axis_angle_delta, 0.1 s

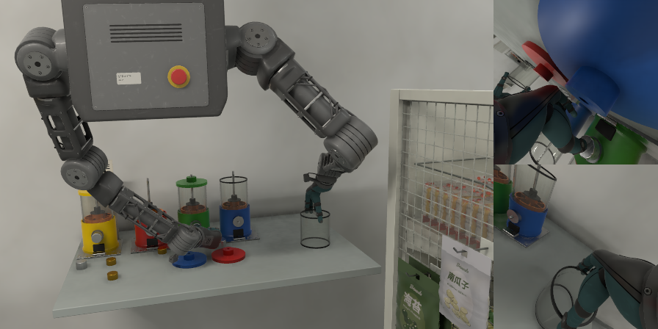R 374 -493 106, 0 1 -100, 100 9 0, 96, tips 15 -13 123, 21 105 124, 4 103 125, -13 99 122. L 409 -113 56, 100 7 2, -7 90 42, 30, tips 13 -14 124, 15 -75 126, 6 -43 74, -10 -40 66. Base. Camera -1067 -79 572, 97 -12 -19, -13 -99 -3

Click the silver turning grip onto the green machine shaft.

right position: 0.5 0.1 -0.1; gripper: 8.6; thumb: 0.0 2.1 0.4; index: -0.1 -1.1 0.3; middle: 0.0 -0.8 0.1; ring: 0.0 0.0 0.0
left position: 1.1 0.5 0.3; rotation: 0.14 -0.63 0.76 1.4; gripper: 1.5; thumb: 0.4 -0.9 0.0; index: 0.0 -0.1 0.0; middle: 0.0 0.0 0.0; ring: 0.0 0.0 0.0
base: 0.0 0.0 0.0
